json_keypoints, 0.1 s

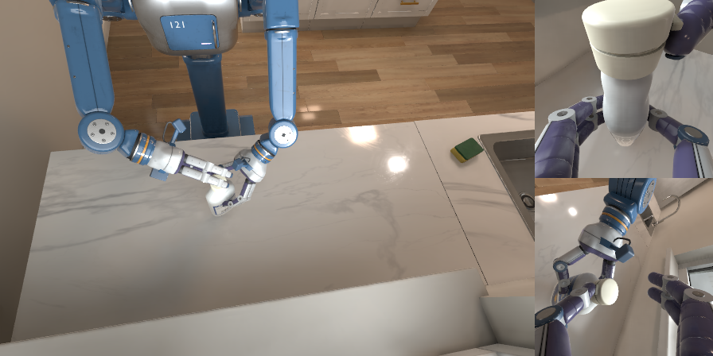R 671 42 281, 19 82 -55, 53 38 76, 71, tips 0 -47 146, 12 41 147, -12 41 147. L 664 49 151, 38 -68 -62, -87 -49 0, 40, tips 0 32 145, 12 -25 147, -12 -25 147. Camera 939 77 837, -41 13 -90, 15 99 7
{"right": {"points": [647.4, -55.4, 346.3, 646.4, 25.1, 246.3, 694.7, 59.9, 315.3], "thumb": [0.0, -47.3, 145.7], "index": [11.5, 40.8, 146.6], "middle": [-11.5, 40.8, 146.6]}, "left": {"points": [618.1, 131.1, 225.8, 638.4, 34.7, 151.1, 690.1, 64.2, 150.8], "thumb": [0.0, 31.6, 144.7], "index": [11.5, -25.4, 146.9], "middle": [-11.5, -24.7, 146.7]}}

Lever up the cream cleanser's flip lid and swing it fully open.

{"right": {"points": [653.3, -51.7, 364.8, 654.5, 30.5, 267.8, 698.6, 62.3, 331.5], "thumb": [0.0, -39.3, 144.7], "index": [11.5, 41.2, 146.6], "middle": [-11.5, 41.2, 146.6]}, "left": {"points": [616.4, 131.1, 225.9, 643.5, 38.7, 150.9, 682.3, 60.7, 151.0], "thumb": [0.0, 15.8, 140.7], "index": [11.5, -9.3, 141.8], "middle": [-11.5, -9.8, 141.7]}}
